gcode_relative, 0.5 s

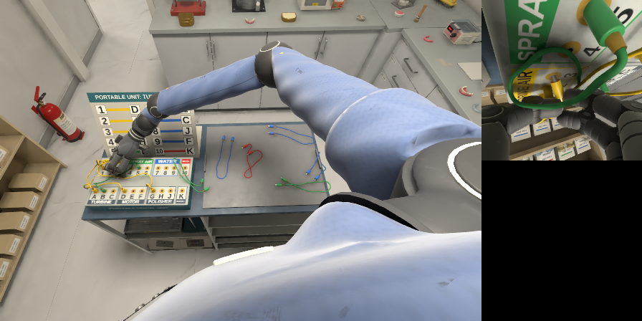R 766 250 90, -9 81 -59, -95 10 29, 0, tips 0 -10 159, 15 11 159, -15 5 160. Base. Head -25 58. Camera 121 -33 900, 47 -22 -85, -43 -90 0

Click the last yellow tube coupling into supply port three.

G91 G1 X1.2 Y-11.0 Z3.6 A0.0 B0.0 C0.0 S0.2
M100 (index) 0.0 -1.3 0.3
M100 (base) 0.0 0.1 0.0
